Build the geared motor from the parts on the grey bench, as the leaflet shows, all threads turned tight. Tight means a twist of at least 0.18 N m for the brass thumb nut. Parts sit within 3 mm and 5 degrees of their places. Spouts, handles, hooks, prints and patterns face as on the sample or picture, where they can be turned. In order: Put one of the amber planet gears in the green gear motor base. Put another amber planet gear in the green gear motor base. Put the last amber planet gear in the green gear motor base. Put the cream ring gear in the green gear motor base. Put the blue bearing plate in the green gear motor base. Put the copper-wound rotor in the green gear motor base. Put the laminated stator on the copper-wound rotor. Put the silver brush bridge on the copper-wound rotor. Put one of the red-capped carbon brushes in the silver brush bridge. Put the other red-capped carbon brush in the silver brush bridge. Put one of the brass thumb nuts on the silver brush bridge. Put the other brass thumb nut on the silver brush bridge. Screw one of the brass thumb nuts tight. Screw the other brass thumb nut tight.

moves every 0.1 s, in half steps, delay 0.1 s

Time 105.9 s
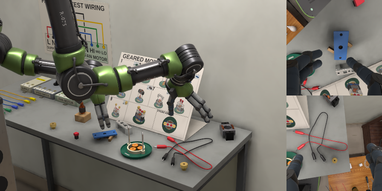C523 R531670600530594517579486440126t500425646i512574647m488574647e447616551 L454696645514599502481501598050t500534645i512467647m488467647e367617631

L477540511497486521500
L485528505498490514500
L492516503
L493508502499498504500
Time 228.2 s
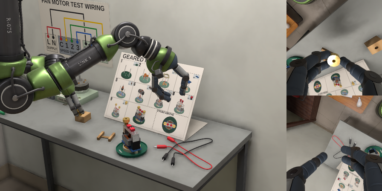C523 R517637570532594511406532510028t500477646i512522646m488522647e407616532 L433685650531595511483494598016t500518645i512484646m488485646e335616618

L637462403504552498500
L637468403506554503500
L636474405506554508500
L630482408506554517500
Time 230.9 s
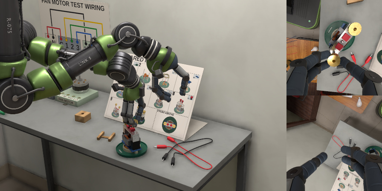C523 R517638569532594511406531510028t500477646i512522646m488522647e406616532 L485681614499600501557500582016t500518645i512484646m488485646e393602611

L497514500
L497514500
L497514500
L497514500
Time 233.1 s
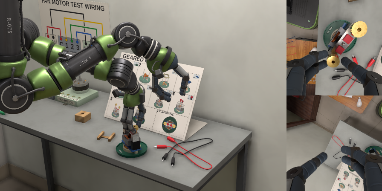C523 R517638569532594511406531510028t500477646i512522646m488522647e406616532 L485687614499600501557500582026t500523645i512479647m488480647e395600611

Lt500501500
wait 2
L497496500
L497490500
L497476500
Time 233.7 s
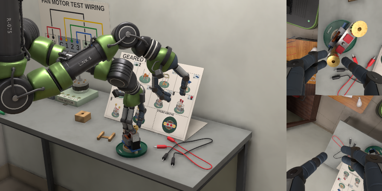C523 R517638569532594511406531510028t500477646i512522646m488522647e406616532 L485687614499600501557500582028t500523645i512478647m488478647e395600611

L497460500
L496452502498486493500
L492458503498462482500
L486468506496436472500
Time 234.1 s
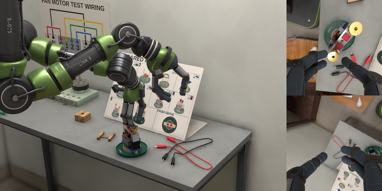C523 R517638569532594511406531510028t500477646i512522646m488522647e406616532 L485681614500600500555499584028t500523645i512478647m488478647e393602611

L482476508493418466500
L481480509487406467500
L479480511483400468500
L481480512477396471500
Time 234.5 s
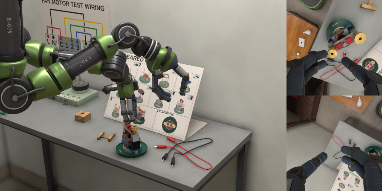C523 R517638569532594511406531510028t500477646i512522646m488522647e406616532 L483677615517598499515498599028t500523645i512478647m488478647e388605611

L479480514475394474500
L478482515471392479500
L478484515467392483500
L477484517463390488500
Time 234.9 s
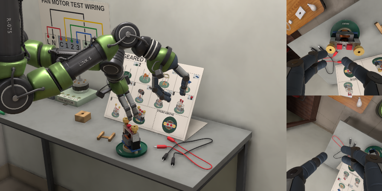C523 R517638569532594511406531510028t500477646i512522646m488522647e406616532 L481675617532595500461513591028t500523645i512478647m488478647e385606613

L477484517460390491500
L477486517459390492500
L477486517459390495500
L477488517456390498500
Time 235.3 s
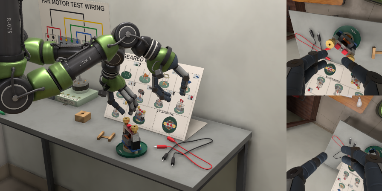C523 R517638569532594511406531510028t500477646i512522646m488522647e406616532 L478673619538593500420533550028t500523645i512478647m488478647e385607616

L475488518455390499500
L475490518455390499500
L474492517456390501500
L474492517456388501500
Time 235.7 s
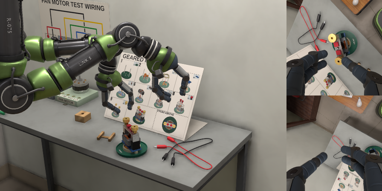C523 R517638569532594511406531510028t500477646i512522646m488522647e406616532 L475671622539592501408539489028t500523645i512478647m488478647e383607620

L474492517456388501500
L474494517455388502500
L474494517455390502500
L475496515456390501500
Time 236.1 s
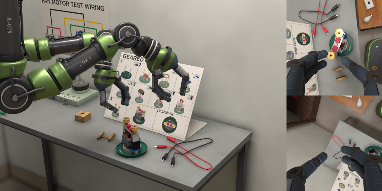C523 R517638569532594511406531510028t500477646i512522646m488522647e406616532 L471670625538593503433529432028t500523645i512478647m488478647e377610623

L475496515456388501500
L475496515456388501500
L477496514456388501500
L477498514459388500500
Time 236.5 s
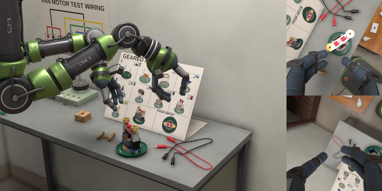C523 R517638569532594511406531510028t500477646i512522646m488522647e406616532 L468670627536593503484509402028t500523645i512478647m488478647e368613624

L479498514459388500500
L479500514460388499500
L481498512459388498500
L482500511462392498500
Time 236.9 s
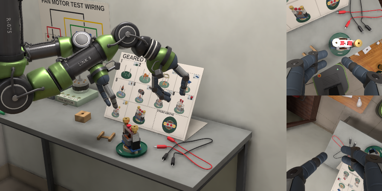C523 R517637569532594511406531510028t500477646i512522646m488522647e406616532 L465670629533594504542489410028t500523645i512478647m488478647e357616622

L485498508464400495500
L487498505470418494500
L489498503478438494500
L494498503486460495500
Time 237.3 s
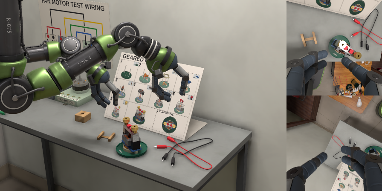C523 R517637569532594511406532510028t500477646i512522646m488522647e406616532 L463670631533594503580474446028t500523645i512478647m488478647e347617620

hold
L497498500496490499500
hold
L497498497500498500500
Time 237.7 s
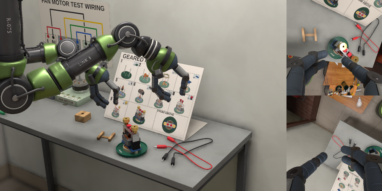C523 R517638569532594511406532510028t500477646i512522646m488522647e407616532 L462670631534594503586470458028t500523645i512478647m488478647e344617619

hold
L499500499
hold
B504501496
